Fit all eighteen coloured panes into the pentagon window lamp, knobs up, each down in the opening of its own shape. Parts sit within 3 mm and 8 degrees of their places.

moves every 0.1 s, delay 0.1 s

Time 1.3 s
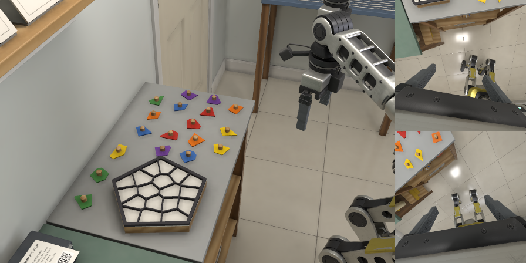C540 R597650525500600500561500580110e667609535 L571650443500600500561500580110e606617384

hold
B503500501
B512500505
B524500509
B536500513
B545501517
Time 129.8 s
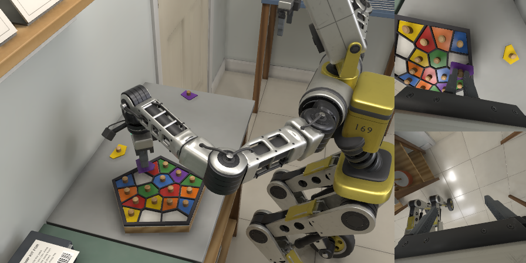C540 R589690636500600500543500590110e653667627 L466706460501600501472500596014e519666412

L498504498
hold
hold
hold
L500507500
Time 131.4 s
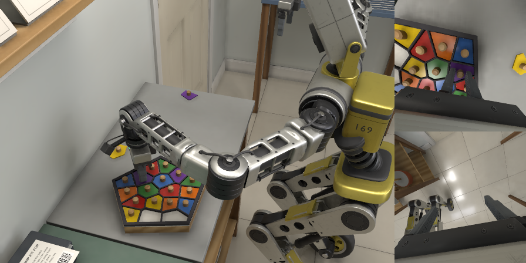C540 R589690636500600500543500590110e653667627 L464716457500600500469500595024e520667411

L500485500
L501481505500499500510
L504483512500498500500
L507489523500495500500
L510495537500492500500
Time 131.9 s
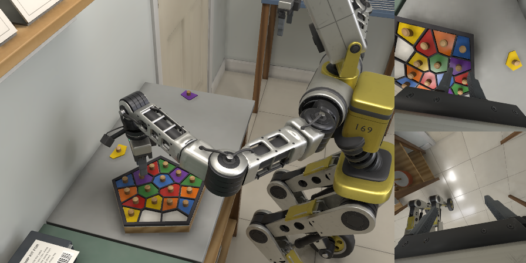C540 R589690636500600500543500590110e653667627 L465710458500600500468500595034e519665413

L513499549500490500500e487493522
L516500558500489500500e484492530
L518501562500488500500e483493536
L519504563500487500500
L518505563501487500500
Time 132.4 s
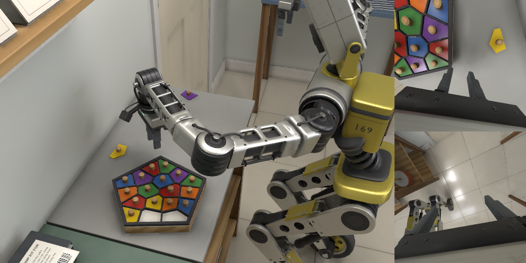C540 R589690636500600500543500590110e653667627 L472708487500600499450500587034e511662427

L518506563501487500500
L518506564501487500500e490497552
L518506564501488500500e494496555
L518505563500488500500e499498556
L518505562500487500500e504500556
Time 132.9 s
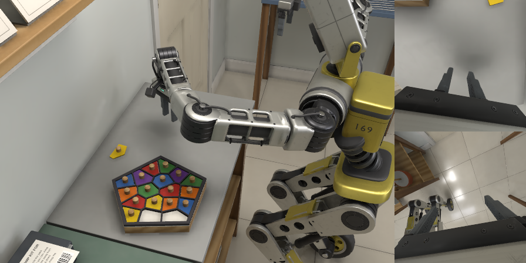C540 R589690636500600500543500590110e653667627 L482711522500600500431500572034e505661454

L518505563501487500500e509500559
L517506563501487500500
L516506559500488501500
L515506553500490501500
L512505542501492501500
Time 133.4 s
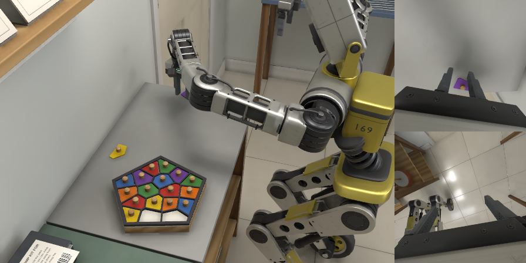C540 R589690636500600500543500590110e653667627 L491714556500600499415501553034e511662487

L507505528501494500500
L503505515
L500503506
L499501501
hold
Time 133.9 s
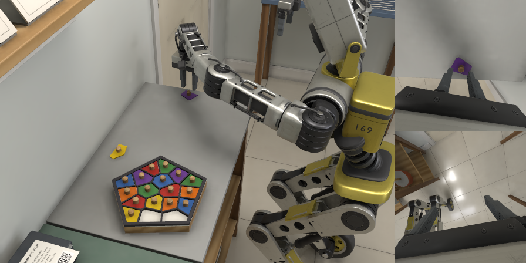C540 R589690636500600500543500590110e653667627 L495717570501600500411501546034e519665502

hold
hold
L499507500
L499513500500499501492
L499514500
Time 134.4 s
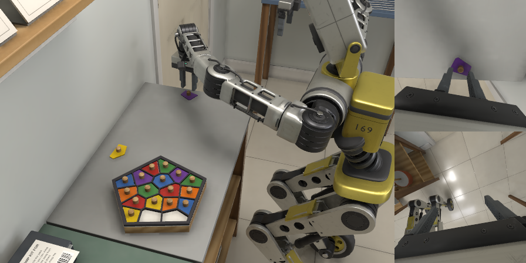C540 R589690636500600500543500590110e653667627 L495718570500600500411500546034e519665502

L500512500500500500490
L500508500
hold
hold
L500500500500500500478
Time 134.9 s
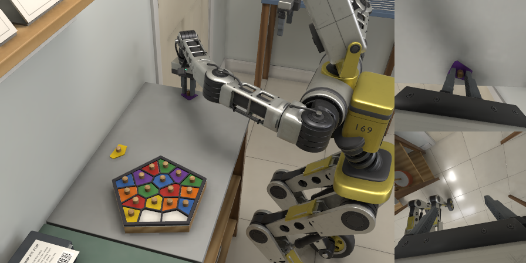C540 R589690636500600500543500590110e653667627 L495723570500600500411500545023e519668502

hold
hold
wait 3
L500483500
L500467499500501500500e502481501
L499464492500504500500e497479493
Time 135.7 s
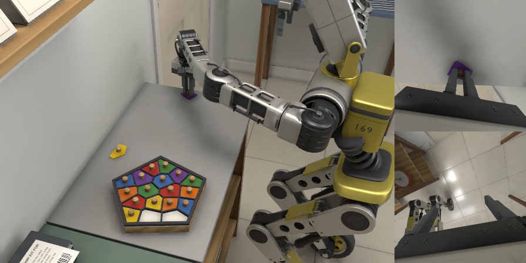C540 R589690636500600500543500590110e653667627 L495722570500600500411500545015e519667502

L498470483500509500500e490482482
L495479468500515500500e480487465
L493488455500522500500e474493451
L490495443500528499500e474497441
L489499436499531499500e479501437
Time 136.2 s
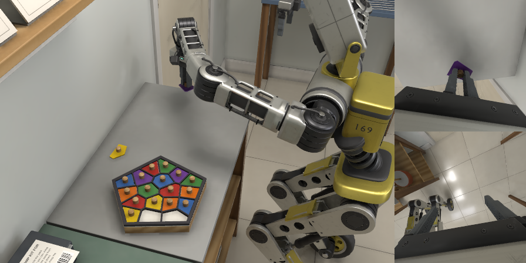C540 R589690636500600500543500590110e653667627 L493706557499600501423499564015e511658487

L489500433499533499500e486502434
L490500433499533499500e492504436
L490500433499533500500e498505437
L489501433499533500500e504506438
L489501432499533500500e509508441
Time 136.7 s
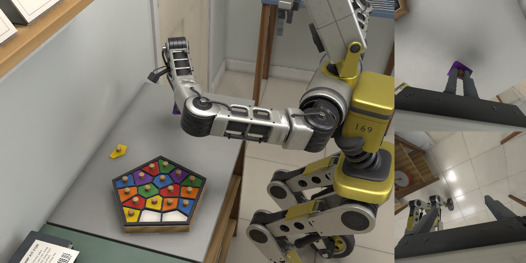C540 R589690636500600500543500590110e653667627 L488705521499600501474499597015e505659451

L489501432499533499500e514507444
L489501433499533499500
L489500433499533500500
L489500433499533500500
L489501433499533500500
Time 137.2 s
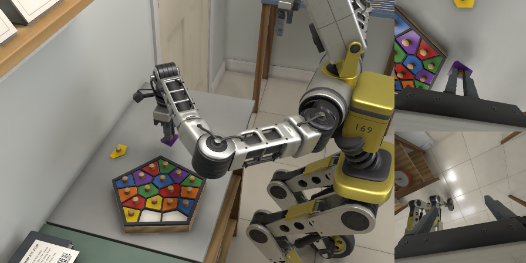C540 R589690636500600500543500590110e653667627 L482706484500600500536500593015e514664420

L489501434500533500500
L489500434500533500500
L489500433499533500500
L490500435499533500500
L491500441499530500500
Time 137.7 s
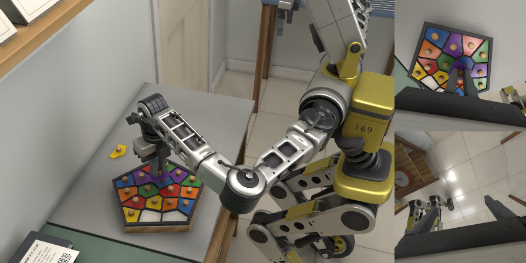C540 R589690636500600500543500590110e653667627 L477706451500600501580499560015e529669401

L492501450499526501500
L494508463499519501500
L496514477500512500500
L497511489500506500500
L499505497
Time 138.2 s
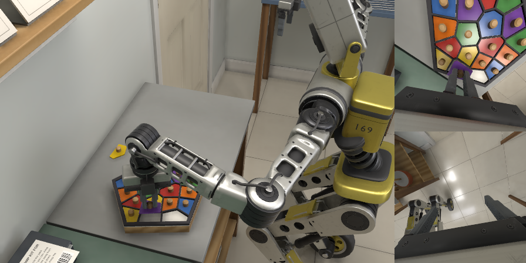C540 R589690636500600500543500590110e653667627 L473709423500600501599500516015e538671395

hold
hold
hold
L500506501
L500512500
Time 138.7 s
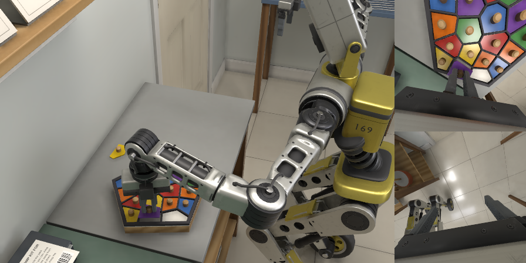C540 R589690636500600500543500590110e653667627 L473710422500600500599500514015e538671394

L500513500
L500510500
L501506500
hold
hold
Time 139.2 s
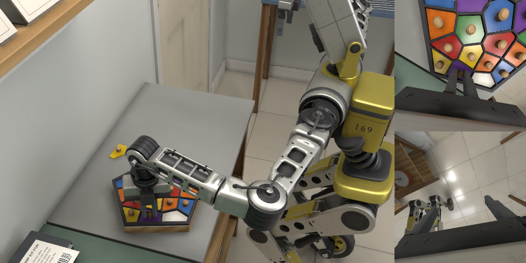C540 R589690636500600500543500590110e653667627 L473715423500600500599500514015e539672394

hold
L500501500500500500510
hold
hold
hold
L500494500
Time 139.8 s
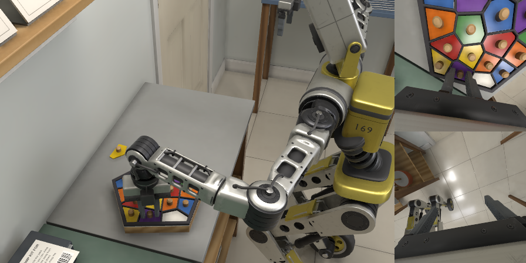C540 R589690636500600500543500590110e653667627 L473716423500600500599500514025e539672394

L500485500
L498481503500499500509
L496483509501499500500
L491489520502498500500
L486495531502497500500e482494515
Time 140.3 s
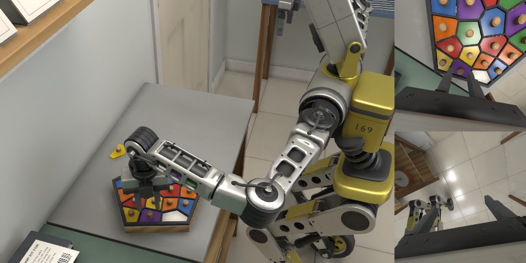C540 R589690636500600500543500590110e653667627 L473709424500600501599500515034e537671395

L482499541503496500500e477491520
L479500548504495501500
L478500552504494501500
L477501553504494501500
L477500553504494502500
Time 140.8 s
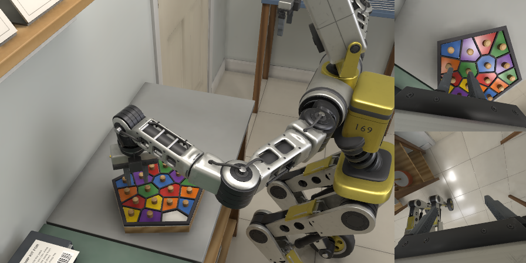C540 R589690636500600500543500590110e653667627 L462708447499600507597499523034e523667407

L477500553504495502500
L477503552504495502500
L477508552505494502500
L478511549504494502500
L481512544503495502500e486500538
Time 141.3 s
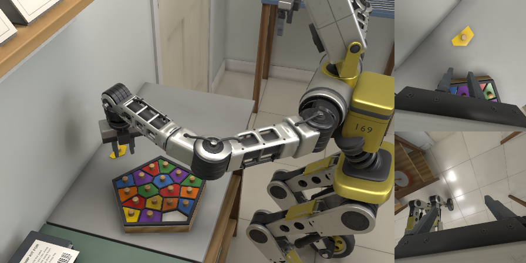C540 R589690636500600500543500590110e653667627 L449709476495599514594500534034e510667427

L485513535503497501500
L489512523502498501500
L494510512501498501500
L498505505501499501500
hold
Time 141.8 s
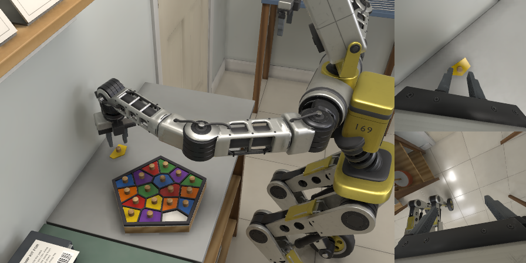C540 R589690636500600500543500590110e653667627 L442715492493598518592500539034e505668442

L500501499
hold
hold
hold
L499506499
L499513499500500500492
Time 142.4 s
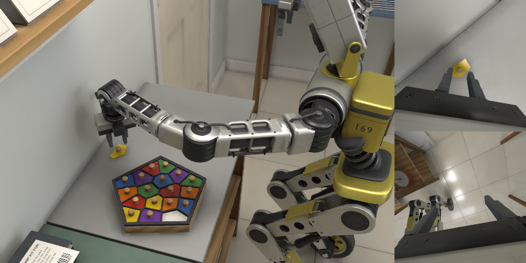C540 R589690636500600500543500590110e653667627 L442716493492598518592500540034e505669442

L499514499
L500511500500500500497
L500507500
L500503500
L500501500
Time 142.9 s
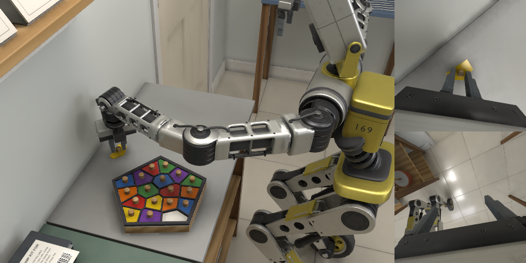C540 R589690636500600500543500590110e653667627 L442722492492598518592500540023e505671442

hold
L500500500500500500478
hold
hold
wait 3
L500483500
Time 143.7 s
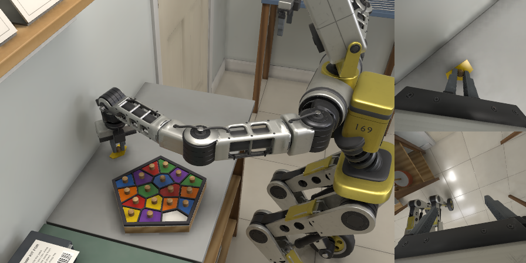C540 R589690636500600500543500590110e653667627 L441722492492598518592500540015e505672442

L501467499
L505463494500495500500
L509470486500489500500
L516480474500480500500e510489466
L524488464500472500500
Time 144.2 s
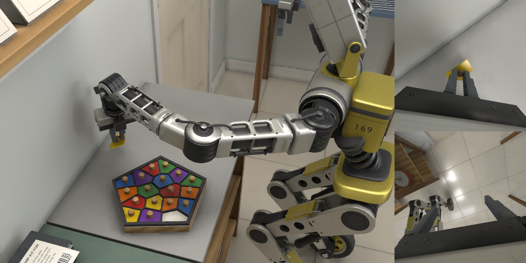C540 R589690636500600500543500590110e653667627 L444708489490598518588500547015e507666438

L530495455500465499500
L533499449500460499500
L535500447500458499500
L535500447501458499500
L535501447500458499500
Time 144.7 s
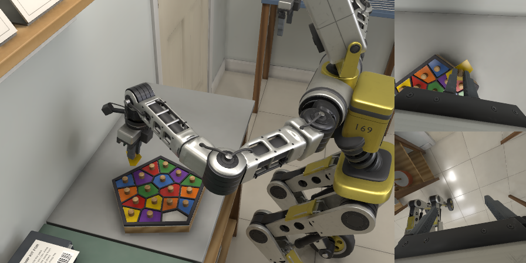C540 R589690636500600500543500590110e653667627 L460705465481598508540500592015e520666411

L535501447500457499500
L535500446500457500500
L535500447500459500500
L532500452500462499500
L527502459500467499500
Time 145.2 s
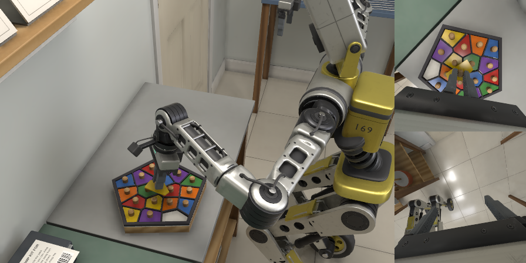C540 R589690636500600500543500590110e653667627 L479705436480598493463499593015e541671393

L519509470499476499500
L512514481499485499500e516506494
L506511491500493499500e509505497
L502504497500498500500e504503500
L500501500
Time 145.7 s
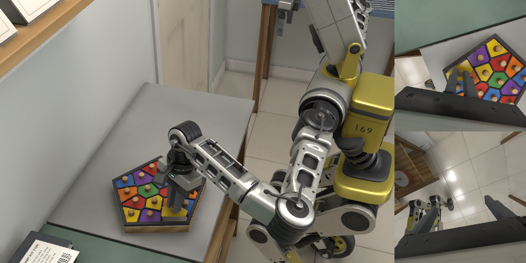C540 R589690636500600500543500590110e653667627 L489709422486598486430500571015e552674387

hold
hold
hold
L500506500
L500512500
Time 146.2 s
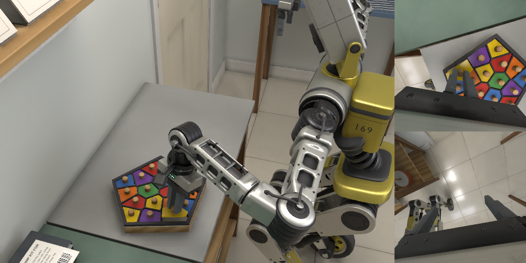C540 R589690636500600500543500590110e653667627 L489710422486598486430500571015e552674387

L500513500
L500510500
L500505500
hold
L500500500
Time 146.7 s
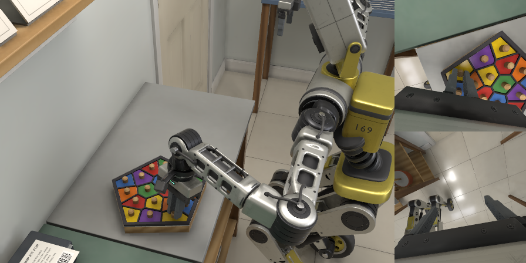C540 R589690636500600500543500590110e653667627 L489715422486598486430500571015e553674387

hold
L500500500500500500510
hold
L500499500
L500490500
L500478500500500500515
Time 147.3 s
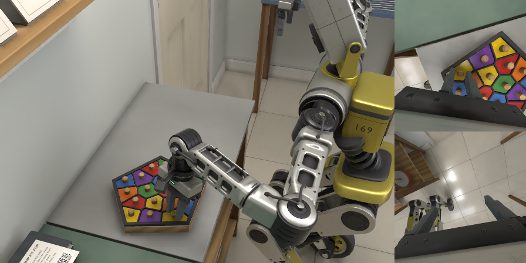C540 R589690636500600500543500590110e653667627 L489714422486598486430500571025e553674387

L504467502
L507463503500500500520
L507471503
L506482502
L506487501
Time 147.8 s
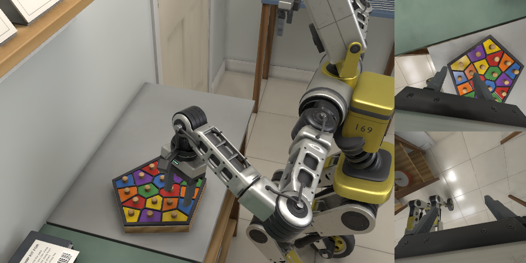C540 R589690636500600500543500590110e653667627 L492698423485598486430500571060e550673388

L506488502
Re500501500 L505488502e499493500
Re500502500 L505488502e502488499
Re500502500 L506488502500500500520e503486499
Re500502500 L506486502e503486499
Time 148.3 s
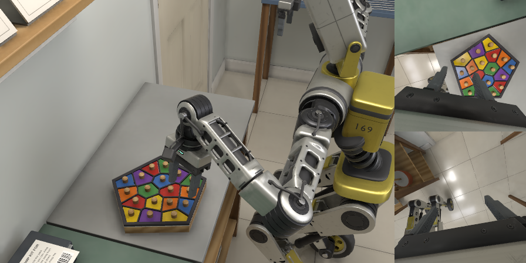C540 R589690636500600500543500590110e653667627 L495692424486598486430500571060e550670388

Re500500499 L507485503e504485500
L508485504e505485500
Re500500499 L507486503e505486501
Re501498499 L505489502e504488501
L503493501e503490501
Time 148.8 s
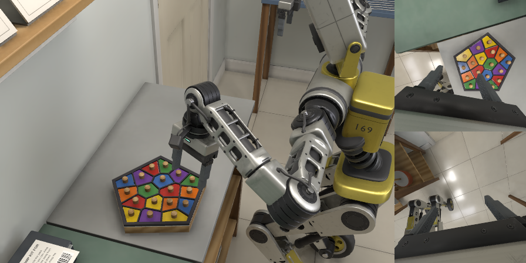C540 R589690636500600500543500590110e653668627 L499684426485598486430500571080e552663388

Le502496500
hold
hold
hold
hold
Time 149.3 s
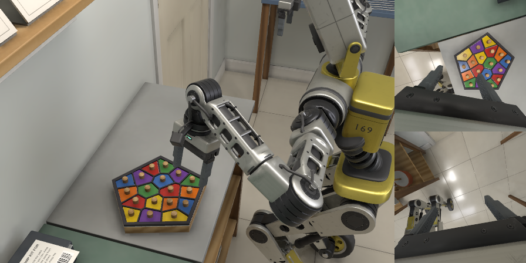C540 R589690636500600500543500590110e653667627 L499683426485598486430500571080e553660388

hold
hold
hold
hold
hold
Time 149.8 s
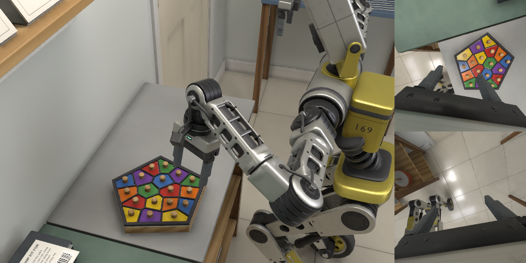C540 R589690636500600500543500590110e653668627 L499683426485598486430500571080e553660388

done
